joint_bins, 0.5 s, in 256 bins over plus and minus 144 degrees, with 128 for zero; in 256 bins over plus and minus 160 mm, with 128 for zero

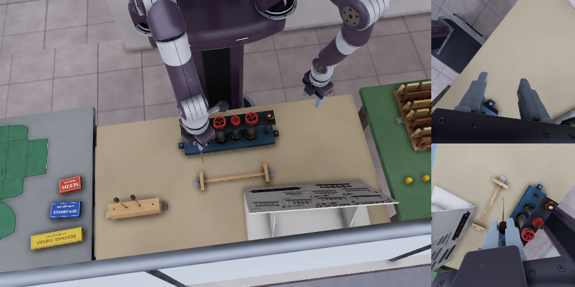R joints -14 25 30 92 -1 32 67, 443 -97 1105, 0 -1 -100, -79 -62 0, 13. L joints 34 45 41 111 0 -17 -94, 248 315 930, 0 0 -100, 86 51 0, 50. Torso joints 910. Base. Camera 921 -52 2162, -41 0 -91, 12 99 -5

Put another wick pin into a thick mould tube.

113 125 127 130 128 130 140 0 128 128 128 128 128 128 128 135 128 128 128 128
